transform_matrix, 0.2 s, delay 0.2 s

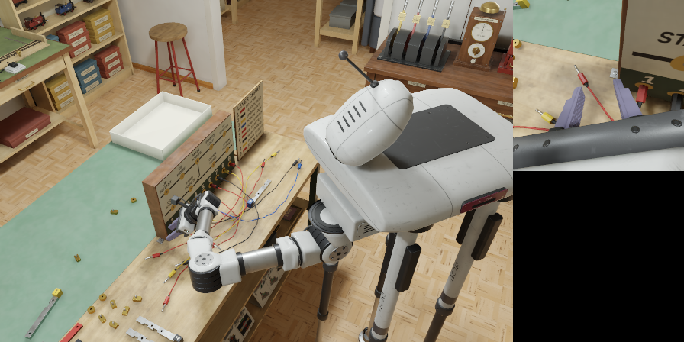R 642 -436 913, 65 -29 -70, -39 -92 1, 44. Base. Camera 716 709 2157, -26 -71 -66, -93 37 -3
matrix: 0.652 -0.394 0.648 0.642 -0.268 -0.919 -0.289 -0.436 0.709 0.015 -0.705 0.913; gripper: 0.044
base: 0.000 0.000 0.000

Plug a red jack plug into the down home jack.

matrix: 0.664 -0.351 0.660 0.692 -0.238 -0.936 -0.258 -0.416 0.709 0.014 -0.706 0.863
